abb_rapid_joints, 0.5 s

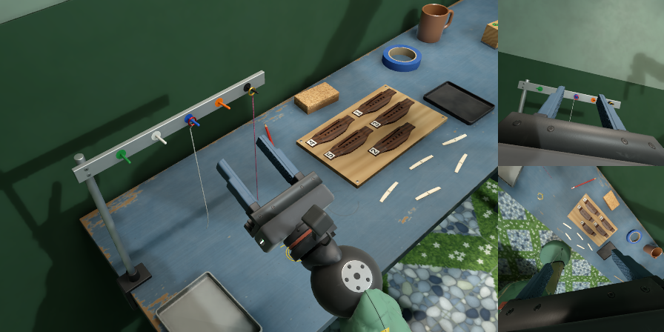R joints 27 123 -5 115 127 -98 18, 457 -583 549, 0 0 -100, 0 -100 0, 110. L joints 54 9 -60 97 -35 -13 84, 815 -300 339, 52 -77 37, -83 -56 0, 60. Torso joints 644. Camera 834 123 761, -4 -69 -72, -99 10 -5
T_ROB_R: MoveAbsJ [27.0,122.9,-5.5,114.7,127.0,-98.0,17.9], vmax, fine, tool0;
T_ROB_R: g_MoveTo 110.0;
T_ROB_L: MoveAbsJ [53.8,9.0,-59.8,96.9,-35.4,-13.3,83.8], vmax, fine, tool0;
T_ROB_L: g_MoveTo 60.1;
Set_torso [644.0];

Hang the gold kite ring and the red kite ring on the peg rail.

Stop;
